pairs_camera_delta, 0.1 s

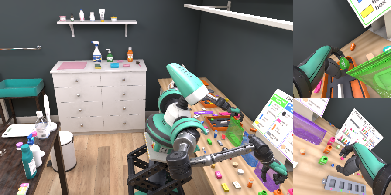R 552 368 1027, -3 91 42, 100 3 -1, 35, tips 15 21 124, 24 72 126, 6 72 126, -10 40 66, -21 40 59. L 689 181 1765, 25 87 43, -96 29 -3, 42, tips 15 -18 124, 24 -76 125, 6 -76 125, -10 -43 56, -22 -42 51. Base. Camera 953, 2 -91 -42

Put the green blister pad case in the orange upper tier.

R: position x=+0 y=+0 z=+0 grip=-1 thumb thumb_x=+0 thumb_y=+0 thumb_z=+0 ring ring_x=+0 ring_y=+0 ring_z=+0 little little_x=-1 little_y=+0 little_z=+0 | L: position x=+0 y=+11 z=+4 rotation rx=-0.3 ry=-2.0 rz=-1.6 grip=-14 thumb thumb_x=+1 thumb_y=-13 thumb_z=-2 index index_x=-1 index_y=+8 index_z=-1 middle middle_x=+0 middle_y=+6 middle_z=-1 ring ring_x=+0 ring_y=+1 ring_z=+0 little little_x=+1 little_y=+1 little_z=+1
